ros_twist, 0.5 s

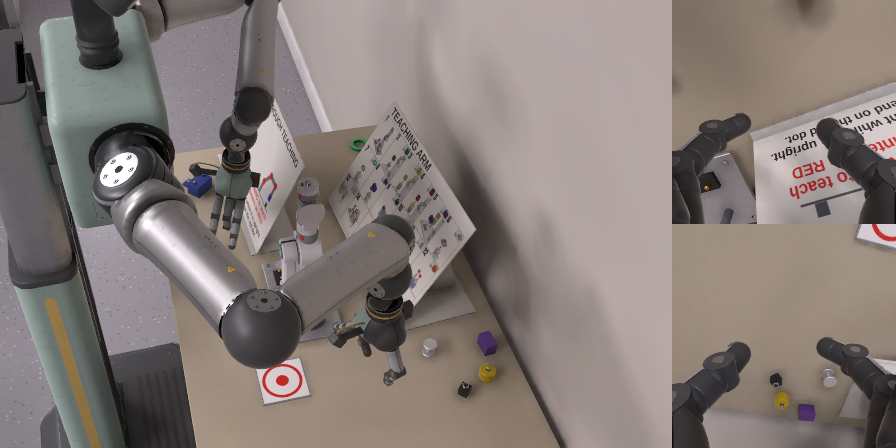R 420 -406 200, 0 1 -100, -26 96 1, 49, tips 0 -35 145, 23 98 133, 0 32 146, -23 98 133. L 265 136 88, -11 5 -99, 41 91 0, 49, tips 0 34 145, 23 -100 131, 0 -32 146, -23 -99 133. Base. Camera 67 -1231 1432, 22 67 -71, 96 -28 3

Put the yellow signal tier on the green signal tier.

right_twist: {linear: {x: 0.000, y: 0.001, z: 0.000}, angular: {x: 0.00, y: 0.00, z: 0.00}}
right_gripper: {position: 0.049}
right_thumb: {thumb_x: 0.000, thumb_y: 0.000, thumb_z: 0.000}
right_index: {index_x: 0.000, index_y: 0.000, index_z: 0.000}
right_middle: {middle_x: 0.000, middle_y: 0.000, middle_z: 0.000}
right_ring: {ring_x: 0.000, ring_y: 0.000, ring_z: 0.000}
left_twist: {linear: {x: 0.013, y: 0.099, z: -0.040}, angular: {x: 0.05, y: 0.12, z: 0.27}}
left_gripper: {position: 0.049}
left_thumb: {thumb_x: 0.000, thumb_y: 0.000, thumb_z: 0.000}
left_index: {index_x: 0.000, index_y: -0.002, index_z: -0.003}
left_middle: {middle_x: 0.000, middle_y: 0.000, middle_z: 0.000}
left_ring: {ring_x: 0.000, ring_y: 0.001, ring_z: 0.001}
cmd_vel: {linear: {x: 0.000, y: 0.000}, angular: {z: 0.000}}
